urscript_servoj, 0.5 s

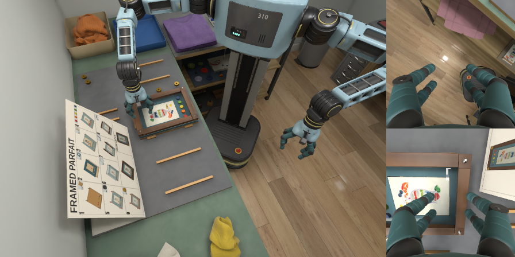R joints 85 68 -102 99 -94 69 -105, 479 -332 871, 7 6 -100, 73 -69 1, 57, tips 18 -37 131, 19 36 131, -19 36 131, -19 -37 131. L joints 69 87 -84 129 -109 68 -53, 403 313 904, 24 -4 -97, -17 -99 0, 55, tips 19 35 131, 19 -35 131, -19 -35 131, -19 35 131. Torso joints 705. Base. Camera 908 134 1636, -49 -24 -84, -43 90 -1
servoj([1.4820, 1.1835, -1.7734, 1.7321, -1.6358, 1.1972, -1.8248]) # right
rq_move(125) # right
set_thumb([0.018, -0.037, 0.131]) # right
set_index([0.019, 0.036, 0.131]) # right
set_middle([-0.019, 0.036, 0.131]) # right
set_ring([-0.019, -0.037, 0.131]) # right
servoj([1.2085, 1.5123, -1.4679, 2.2599, -1.9024, 1.1819, -0.9312]) # left
rq_move(130) # left
set_thumb([0.019, 0.035, 0.131]) # left
set_index([0.019, -0.035, 0.131]) # left
set_middle([-0.019, -0.035, 0.131]) # left
set_ring([-0.019, 0.035, 0.131]) # left
set_torso([0.705])
set_base([0.000, 0.000, 0.0000])

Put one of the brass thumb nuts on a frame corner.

servoj([1.4209, 1.9654, -1.9169, 2.2945, -1.6108, 0.7743, -2.1290]) # right
set_index([0.019, 0.037, 0.131]) # right
set_middle([-0.019, 0.037, 0.131]) # right
servoj([1.2169, 1.5088, -1.4727, 2.2566, -1.9000, 1.1856, -0.9319]) # left
rq_move(129) # left
set_thumb([0.019, 0.036, 0.131]) # left
set_index([0.019, -0.036, 0.131]) # left
set_middle([-0.019, -0.036, 0.131]) # left
set_ring([-0.019, 0.036, 0.131]) # left
set_torso([0.704])
